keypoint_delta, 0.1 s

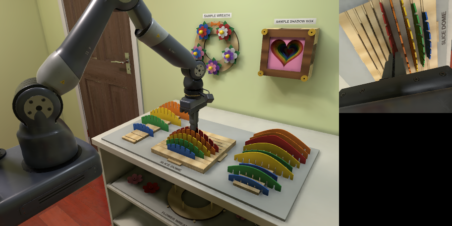R 73 413 853, 0 100 0, -64 0 -77, 2. Base. Camera 518, -2 38 92, 100 5 0

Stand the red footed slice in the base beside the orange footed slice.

R500501500508499509492499490
